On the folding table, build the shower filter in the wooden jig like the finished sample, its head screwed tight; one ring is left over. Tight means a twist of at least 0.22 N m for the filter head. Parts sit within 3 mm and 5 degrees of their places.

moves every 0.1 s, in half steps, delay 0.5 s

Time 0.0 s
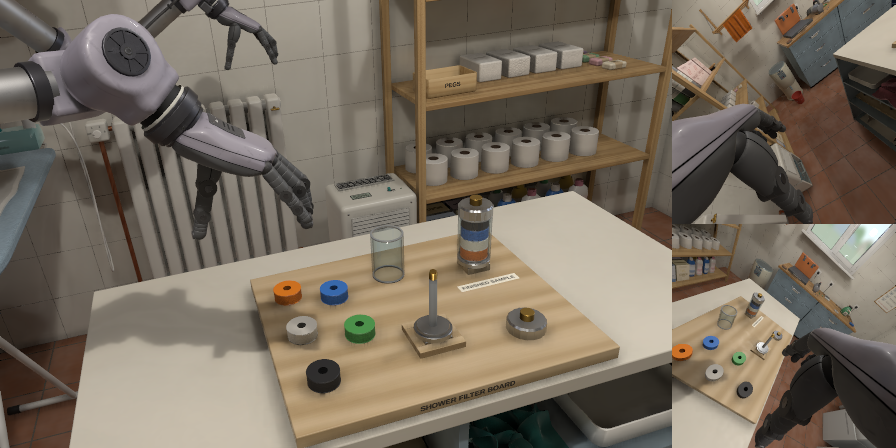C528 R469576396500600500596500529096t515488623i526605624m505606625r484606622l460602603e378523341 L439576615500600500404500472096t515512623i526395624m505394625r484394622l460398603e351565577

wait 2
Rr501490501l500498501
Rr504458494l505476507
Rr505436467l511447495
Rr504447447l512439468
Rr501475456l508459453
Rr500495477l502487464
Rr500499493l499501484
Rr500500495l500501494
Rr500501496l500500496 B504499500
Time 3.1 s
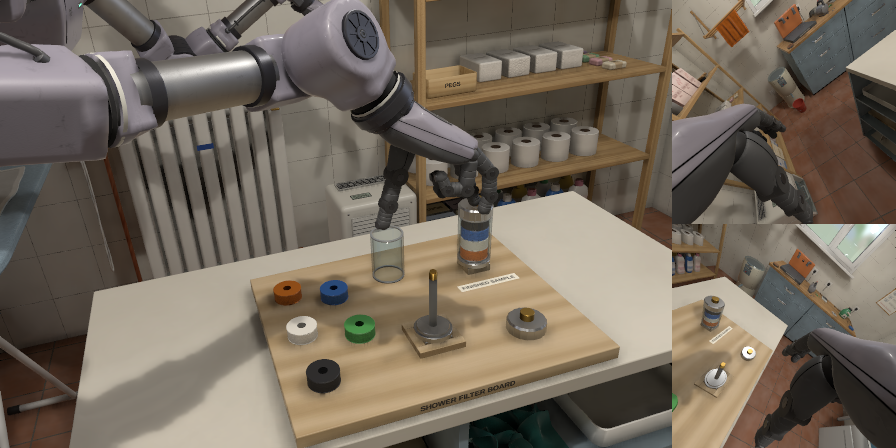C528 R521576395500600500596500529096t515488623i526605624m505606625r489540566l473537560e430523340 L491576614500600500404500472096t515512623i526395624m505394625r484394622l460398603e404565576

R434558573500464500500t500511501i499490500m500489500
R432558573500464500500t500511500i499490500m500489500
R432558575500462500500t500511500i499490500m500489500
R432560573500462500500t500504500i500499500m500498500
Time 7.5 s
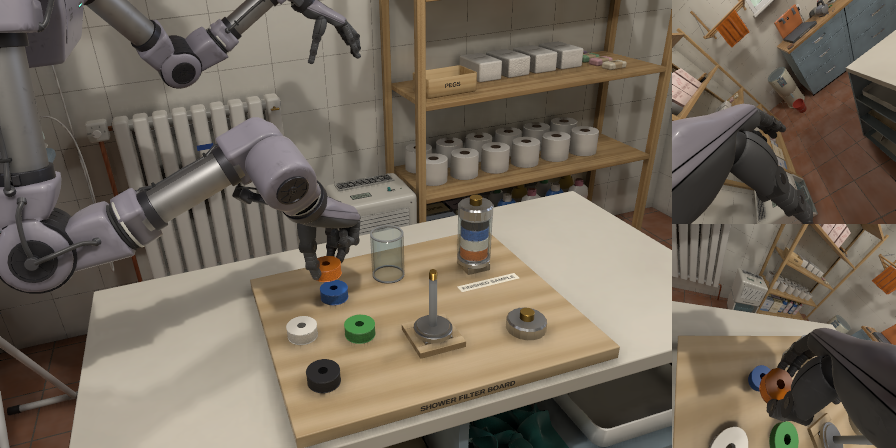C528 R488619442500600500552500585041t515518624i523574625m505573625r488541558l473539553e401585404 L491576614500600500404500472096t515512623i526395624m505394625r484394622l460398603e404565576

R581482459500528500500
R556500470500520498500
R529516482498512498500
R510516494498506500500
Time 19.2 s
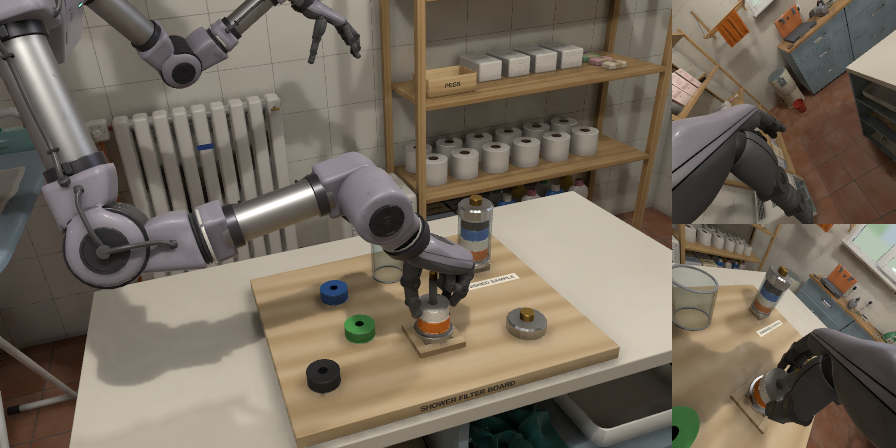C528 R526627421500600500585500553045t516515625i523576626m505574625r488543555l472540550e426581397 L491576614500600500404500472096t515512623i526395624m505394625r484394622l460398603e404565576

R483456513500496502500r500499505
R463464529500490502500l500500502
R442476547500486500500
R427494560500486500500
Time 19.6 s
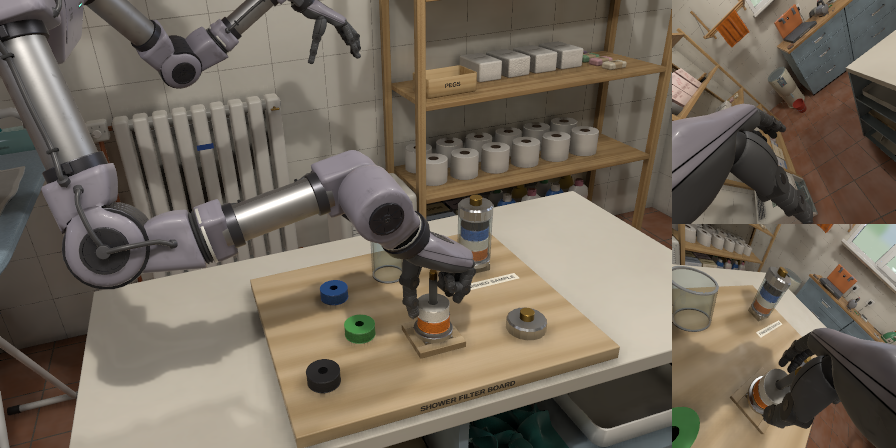C528 R526625422500600500585500552058t515510625i524584626m505583626r488542560l473538556e426581397 L491576614500600500404500472096t515512623i526395624m505394625r484394622l460398603e404565576

R420506564502486500500
R420514564502486502500
R420520564500486502500
R424524563500486500500
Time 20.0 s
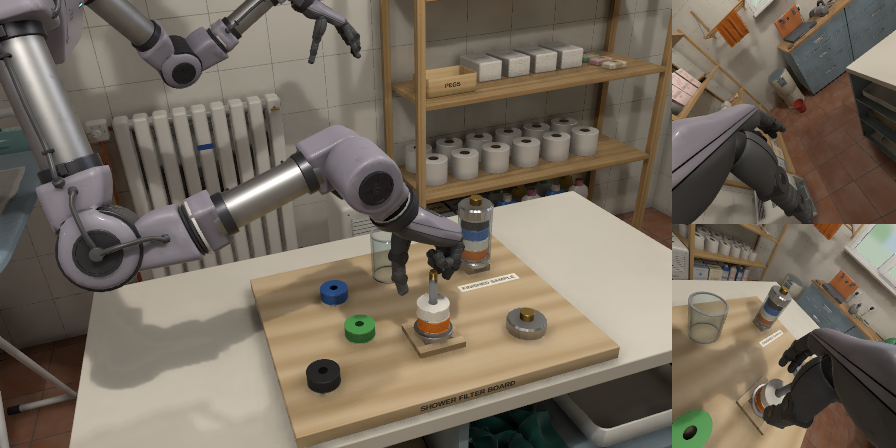C528 R521617426500600500583500556058t515510625i524583626m505583625r489540566l473538559e424581396 L491576614500600500404500472096t515512623i526395624m505394625r484394622l460398603e404565576

R427528560500486500500
R438530550500486500500
R457526536502490500500
R477516519
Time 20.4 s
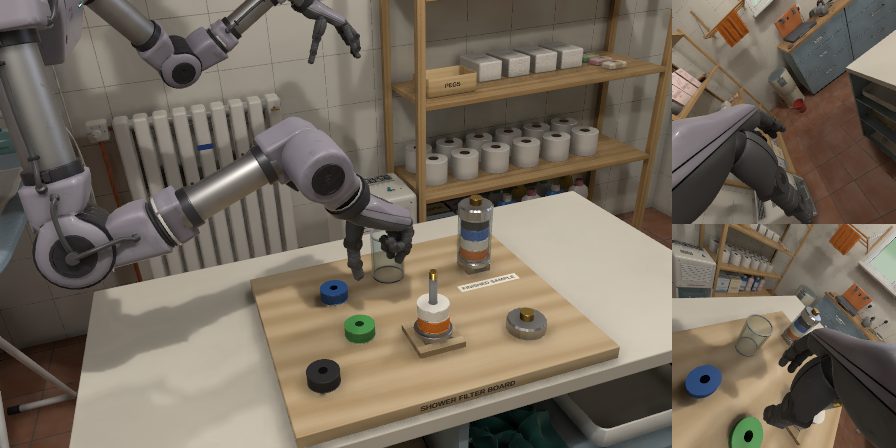C528 R504618439500600500577500564058t515510625i524583626m505583625r489540566l473537560e411586406 L491576614500600500404500472096t515512623i526395624m505394625r484394622l460398603e404565576

R490508508500498502500
hold
hold
hold
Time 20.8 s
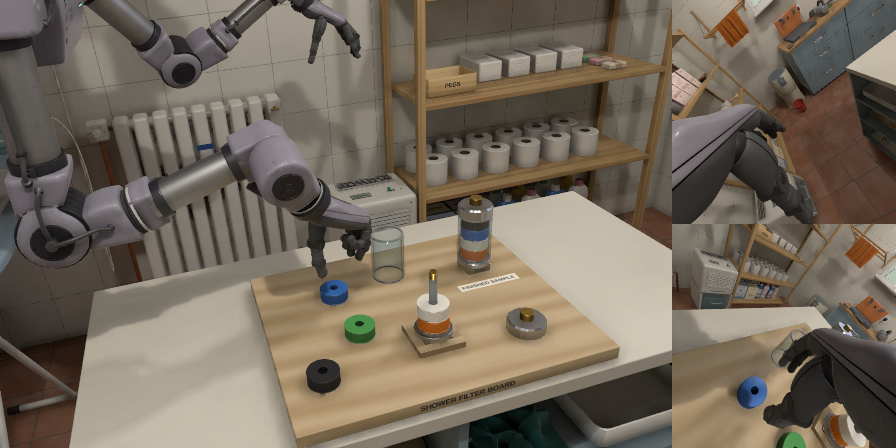C528 R491624449500600500571500571058t515510625i524583626m505583625r489540566l473537560e397587422 L491576614500600500404500472096t515512623i526395624m505394625r484394622l460398603e404565576

R500518500
R500534500t500501500m500498500
R500546500t500504500i500496500m500495500
R500546500t500505500m500495500
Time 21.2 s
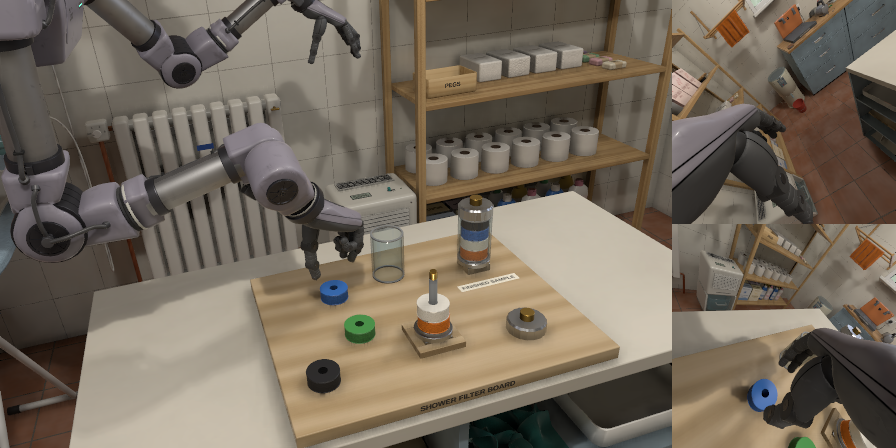C528 R488626452500600500569500573058t515510625i524583626m505583625r489540566l473537560e394586426 L491576614500600500404500472096t515512623i526395624m505394625r484394622l460398603e404565576

R500538500i500496500m500495500
R500528500t500504500i500495500m500495500
R500514500t500504500i499495500m500495500
Rt500504500i499494500m500495500
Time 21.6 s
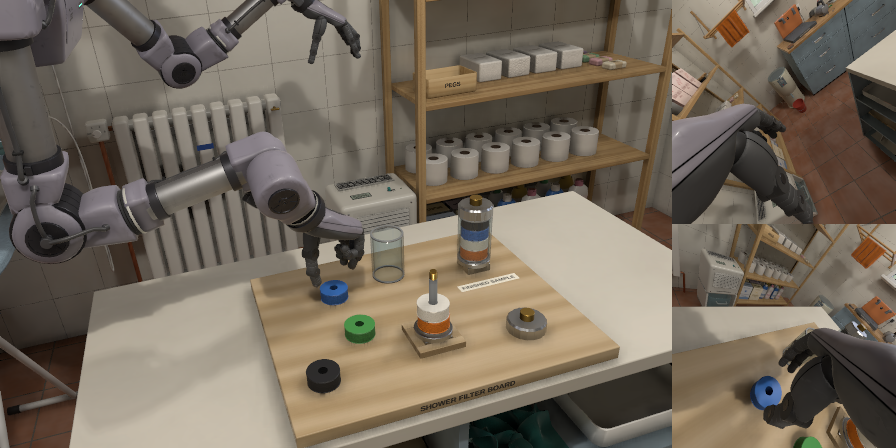C528 R488629452500600500569500573058t515510625i524583626m505583625r489540566l473537560e394586425 L491576614500600500404500472096t515512623i526395624m505394625r484394622l460398603e404565576

Rt500504500i499494500m500495500
Rt500501499i500498499m500499499
Rt500508499i500496499m500497499r500500499l500500499
Rt501516497i500494498m500495498r500500497l500500497
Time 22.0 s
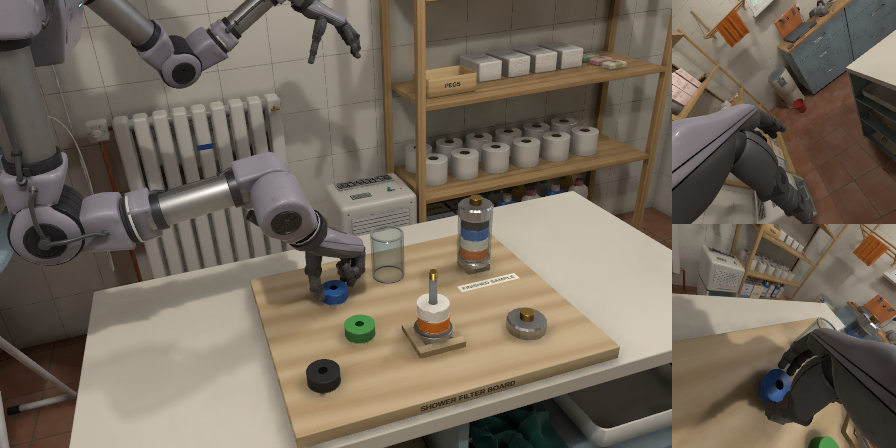C528 R488638452500600500569500573047t515515625i523578626m505576626r489540566l473537560e394586424 L491576614500600500404500472096t515512623i526395624m505394625r484394622l460398603e404565576

R502498498t501519497i499491499m500492498
R508484494500502500500r500500497
R517466487500504500500t501518497i499490499m500491498r500500497l500500498
R535446473500508500500i499490498l500500498
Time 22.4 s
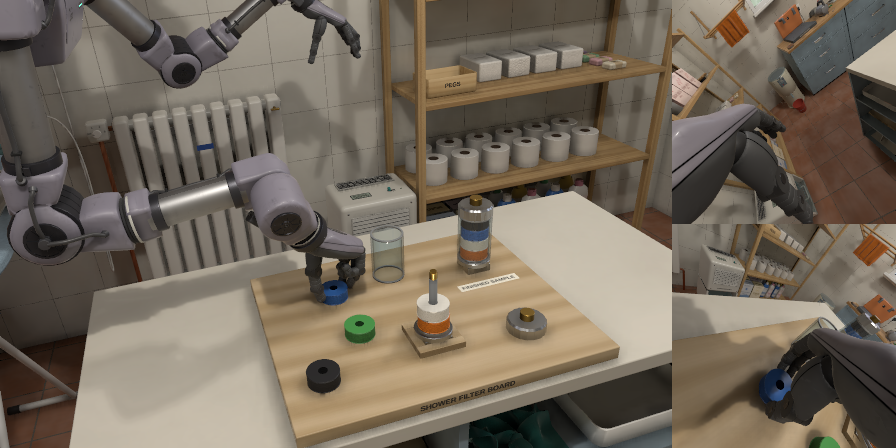C528 R488638452500600500569500572043t515515625i523574626m505573626r489540566l473537560e394586424 L491576614500600500404500472096t515512623i526395624m505394625r484394622l460398603e404565576

R550432460500510500500r500500497l500500498
R563424448500512500500r500501497l500500498
R567424447500514500500
R570428446500514500500r500501497l500501498
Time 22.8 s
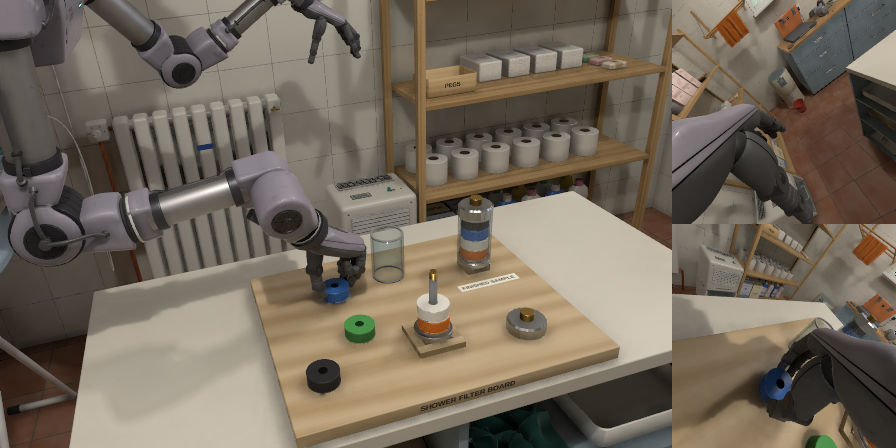C528 R489636451500600500570500572041t515518624i523574626m505573625r489540562l473537557e394586423 L491576614500600500404500472096t515512623i526395624m505394625r484394622l460398603e404565576

R570430444500514500500
R573434440500514500500
R573442440500514500500r500501499l500501499
R568458445500512500500
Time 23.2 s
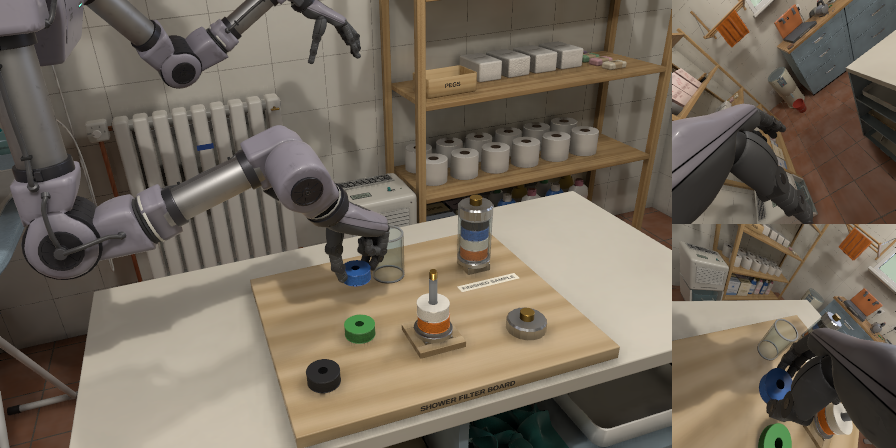C528 R500622442500600500575500566040t515517624i523573626m505572625r488541559l473537554e403587415 L491576614500600500404500472096t515512623i526395624m505394625r484394622l460398603e404565576

R560476452500510498500
R540504468500508498500l500501499
R522524482
R507524495498502500500
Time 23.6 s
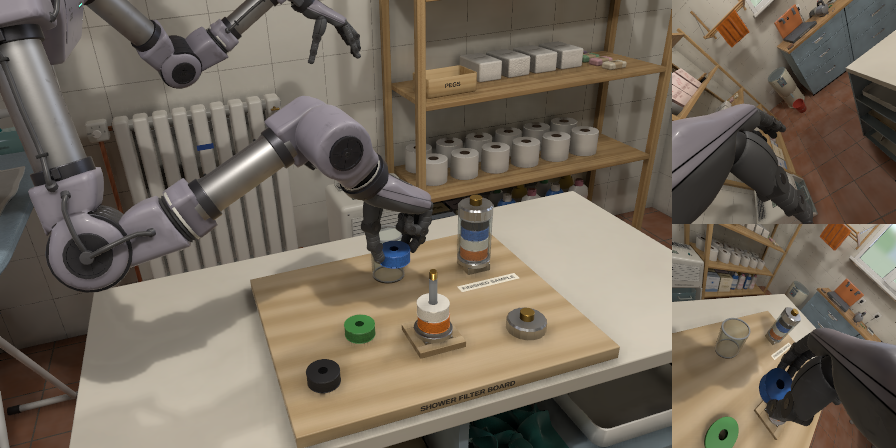C528 R515608431500600500581500558040t515517624i523573626m505572625r488542556l473538553e419584400 L491576614500600500404500472096t515512623i526395624m505394625r484394622l460398603e404565576

hold
hold
R498500500500500500500
hold
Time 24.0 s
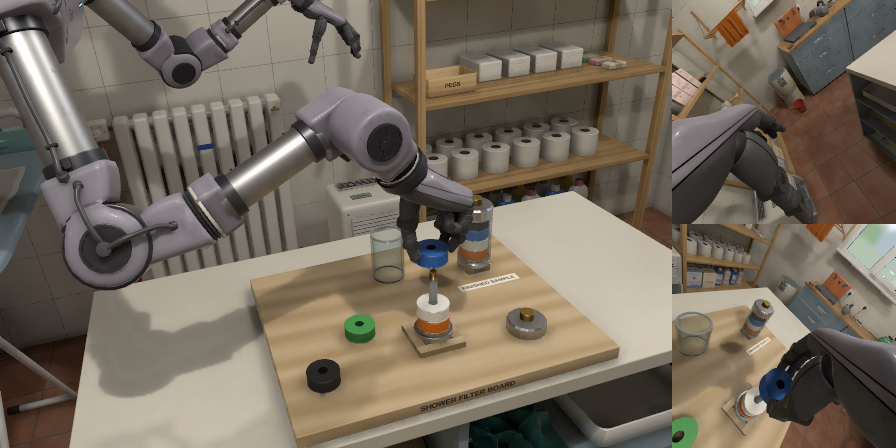C528 R526605422500600501585500553040t515517624i523573626m505572625r488543556l472539551e430578391 L491576614500600500404500472096t515512623i526395624m505394625r484394622l460398603e404565576

R498502498
R498504498
R498508500
R500510500
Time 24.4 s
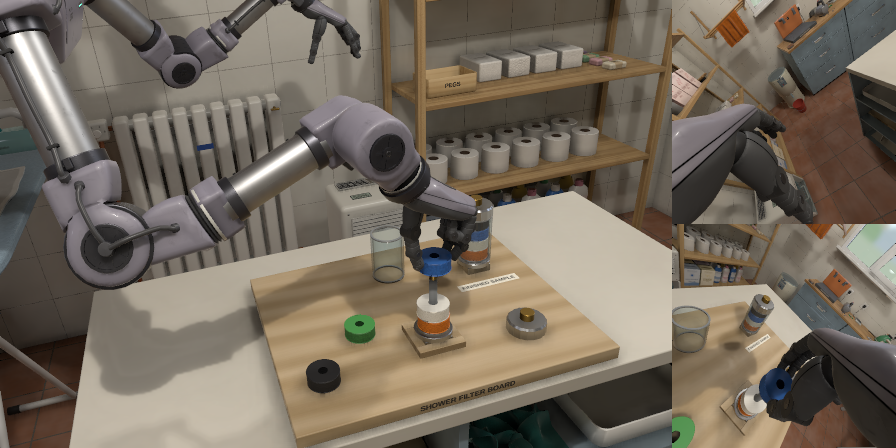C528 R526607422500600500585500552040t515517624i523573626m505572625r488543556l472540551e430579392 L491576614500600500404500472096t515512623i526395624m505394625r484394622l460398603e404565576

R500510500
R500508500
R500506500t503518496
hold
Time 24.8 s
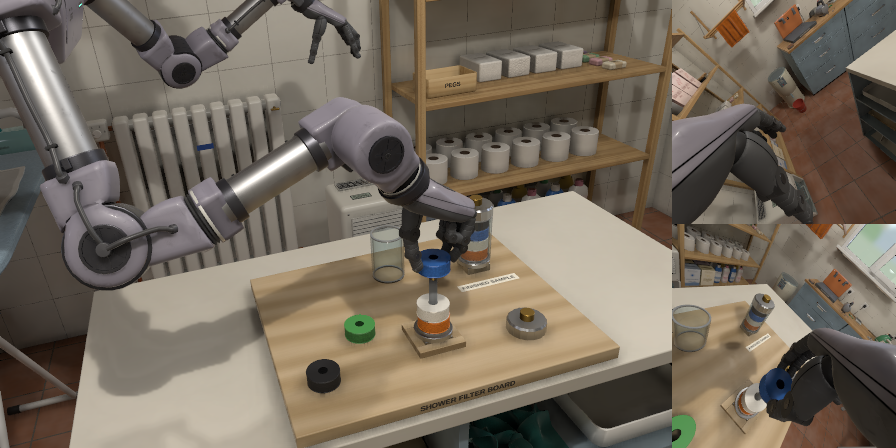C528 R526607421500600500585500552040t515517624i523573626m505572625r488543556l472540551e429579392 L491576614500600500404500472096t515512623i526395624m505394625r484394622l460398603e404565576

hold
hold
R500514500
R500530500
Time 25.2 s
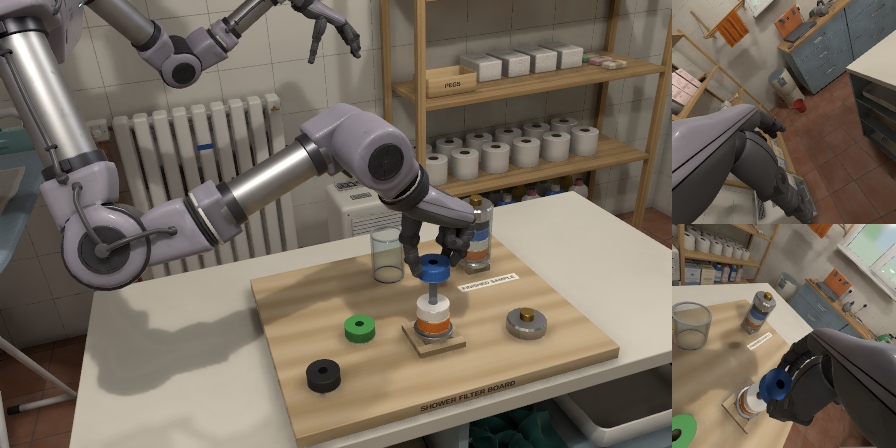C528 R526609421500600500585500552040t515517624i523573626m505572625r488543556l472540551e429579392 L491576614500600500404500472096t515512623i526395624m505394625r484394622l460398603e404565576

R500546502t500518497
R500550502
R500540500
R500526498t501514498i499493499m500494498
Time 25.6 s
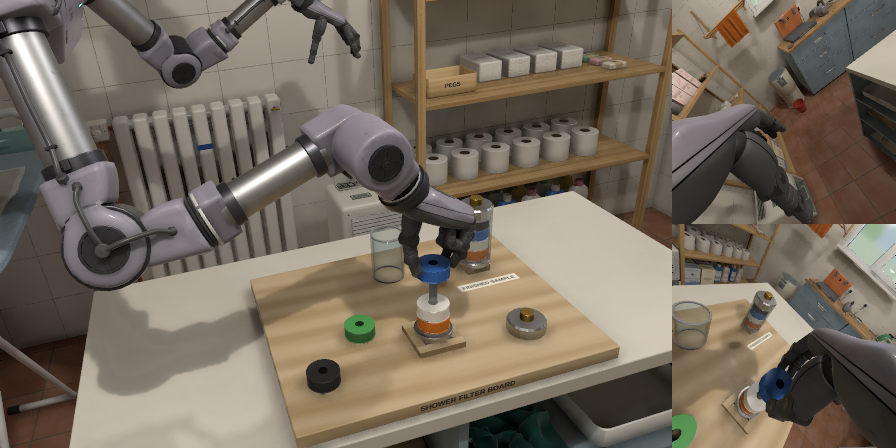C528 R526610421500600500585500552040t516518624i523574626m505572625r488543556l472540551e429579392 L491576614500600500404500472096t515512623i526395624m505394625r484394622l460398603e404565576

R500514500t501505500i500498500m500498500
Rt501500500i500501500m500501500
Rt501500500
Rt500500499i500501500m500501500
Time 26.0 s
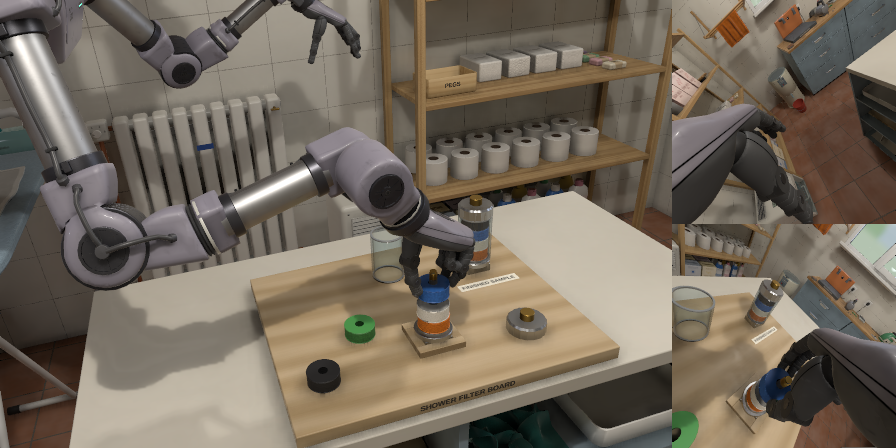C528 R526619422500600500585500552040t515517624i523573626m505572625r488543556l472540551e427580395 L491576614500600500404500472096t515512623i526395624m505394625r484394622l460398603e404565576

Rt500499500i500501500m500501500
Rt500497500i500503500m500503500
Rt500494500i501507500m500509500r500499503l500499502
Rt499494500i501508500m500509500r500498506l500499504
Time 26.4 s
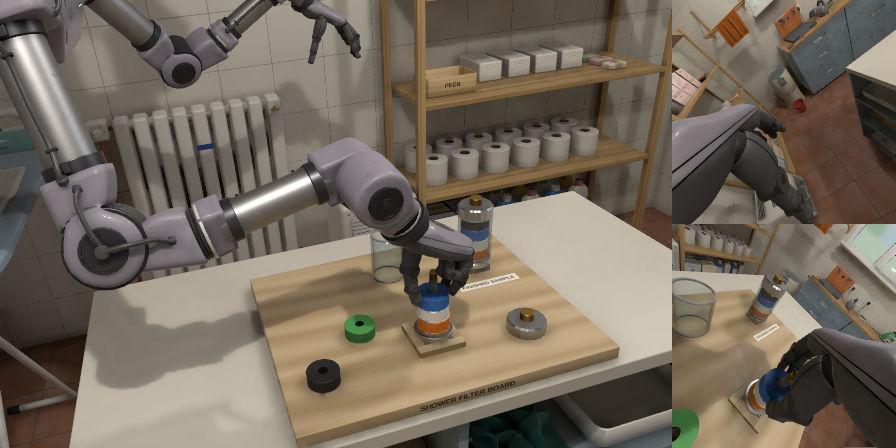C528 R526622421500600500585500552043t516516625i523575626m505573626r488543556l472540551e427581396 L491576614500600500404500472096t515512623i526395624m505394625r484394622l460398603e404565576

R500492500t499497500i501505500r500498508l500499505
R500476500l500499505
R498454498500506500500r500499504l500499504
R491436494500518500500l500499503
R478432489500528500500r500500502
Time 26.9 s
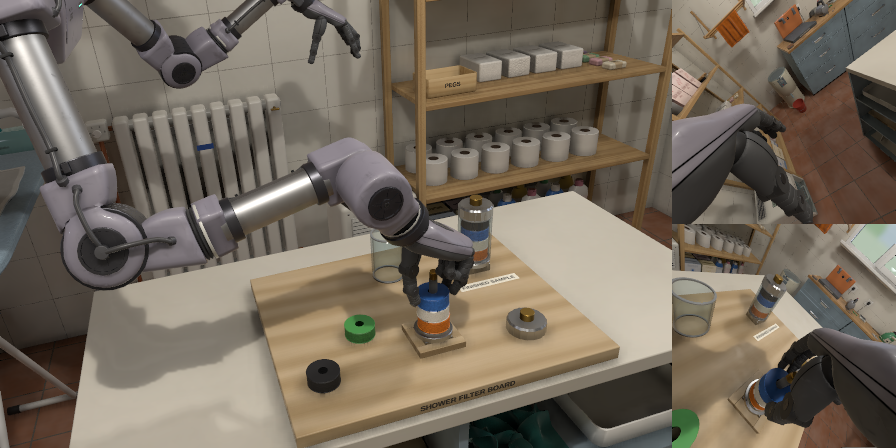C528 R526622421500600500585500552047t516514624i523577626m505576626r488543556l472540551e426581396 L491576614500600500404500472096t515512623i526395624m505394625r484394622l460398603e404565576

R460444479500530500500l500500501
R441470470500530502500
R426498463500532502500
R419518461500536500500
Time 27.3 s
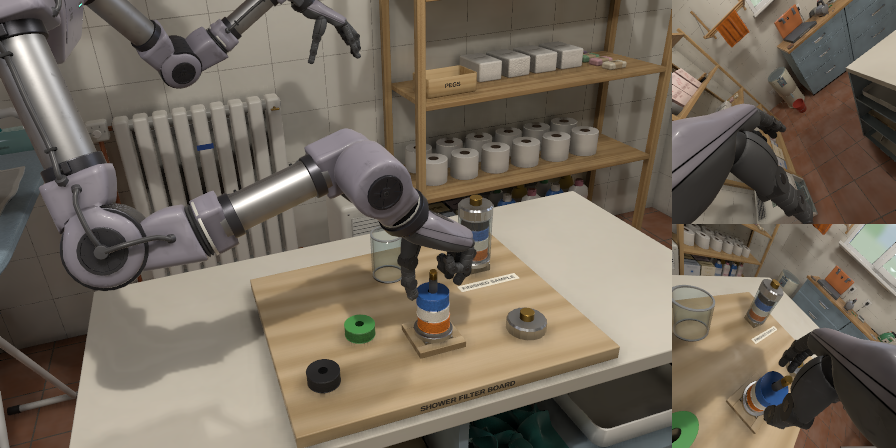C528 R526618422500600500585500552058t515510624i524583626m505583626r489540564l473538557e427580395 L491576614500600500404500472096t515512623i526395624m505394625r484394622l460398603e404565576

R420534464500536500500
R424544465500534500500
R426550465500534500500
R432552466500534500500
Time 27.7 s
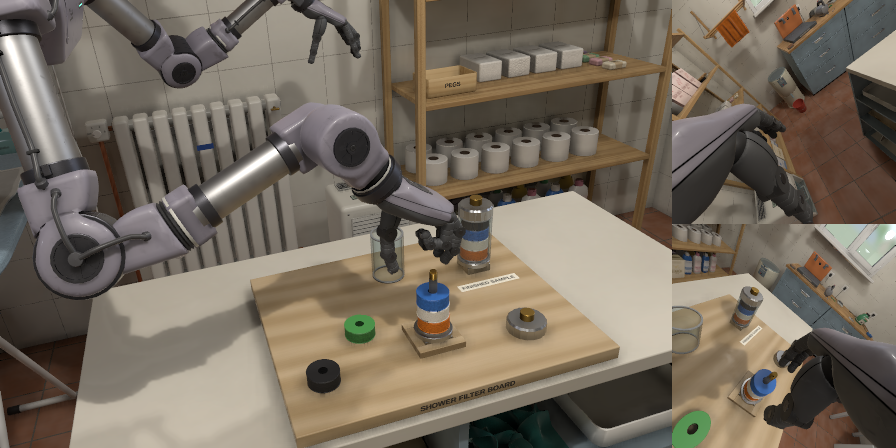C528 R518605417500600500595500532058t515510624i524583626m505584626r489540566l473538559e420580389 L491576614500600500404500472096t515512623i526395624m505394625r484394622l460398603e404565576

R435554469500534502500
R446552474500530502500
R461542481500522500500
R478528489500514500500
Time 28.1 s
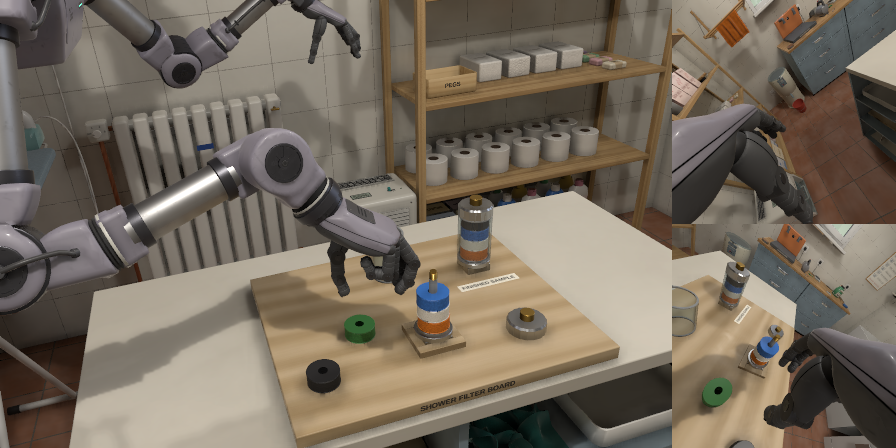C528 R501611409500600500600500507058t515510624i524583626m505584626r489540566l473538559e400579383 L491576614500600500404500472096t515512623i526395624m505394625r484394622l460398603e404565576

R491512496
hold
R500500500
hold
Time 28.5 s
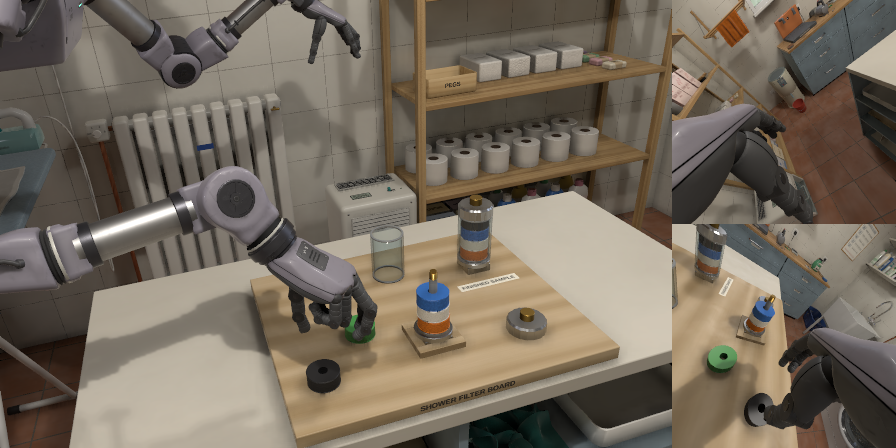C528 R488622403500600500599500483058t515510624i524583626m505584626r489540566l473538559e385577384 L491576614500600500404500472096t515512623i526395624m505394625r484394622l460398603e404565576

R500508500
R500524500
R500538500t500503500i500498500m500496500
R500548498t500505500i500496500m500495500
